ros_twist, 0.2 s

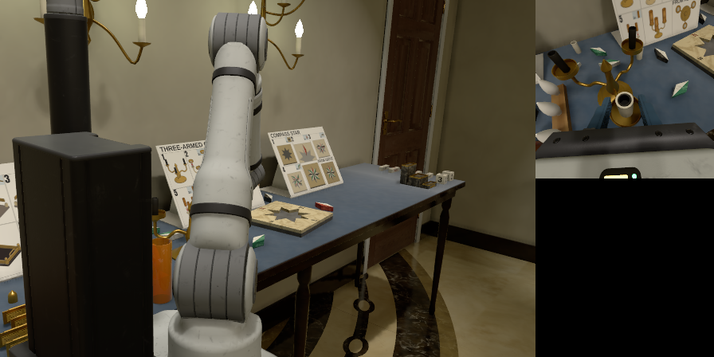R 471 425 939, 29 73 -62, 93 -36 1, 44. Base. Camera -403 -476 1333, 75 62 -23, 65 -76 4

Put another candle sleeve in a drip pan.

twist: {linear: {x: -0.022, y: -0.056, z: 0.078}, angular: {x: 0.00, y: 0.00, z: 0.00}}
gripper: {position: 0.050}
cmd_vel: {linear: {x: 0.000, y: 0.000}, angular: {z: 0.00}}
